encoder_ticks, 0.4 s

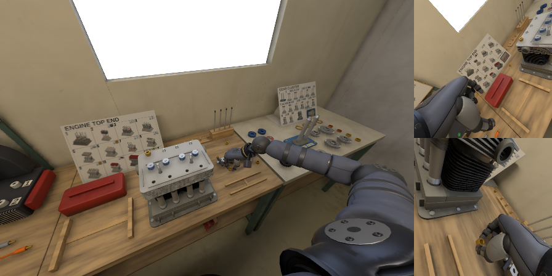R joints 32 70 -47 106 76 -46 -9, 500 -322 61, 1 0 -100, 81 59 0, 4, tips 15 33 124, 16 60 125, 6 44 64, -10 41 57, -22 41 51. L joints 102 83 -76 110 98 -77 4, 470 371 351, -1 0 -100, -91 42 1, 43, tips 15 -7 125, 15 -87 126, 6 -43 74, -10 -40 66, -22 -39 60. Torso joints 681. Base. Head -23 39. Camera 129 -34 624, 72 -31 -63, -39 -92 0
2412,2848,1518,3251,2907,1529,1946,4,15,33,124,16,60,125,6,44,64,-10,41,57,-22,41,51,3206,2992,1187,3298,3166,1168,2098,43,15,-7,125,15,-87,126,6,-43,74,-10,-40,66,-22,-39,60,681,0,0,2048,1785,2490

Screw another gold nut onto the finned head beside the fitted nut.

2556,2825,1535,3288,2997,1364,1909,0,16,45,121,17,49,122,6,45,63,-10,43,55,-21,41,51,3207,2992,1187,3298,3166,1168,2098,42,15,-7,125,15,-87,126,6,-43,74,-10,-39,65,-21,-39,60,680,0,0,2048,1787,2491
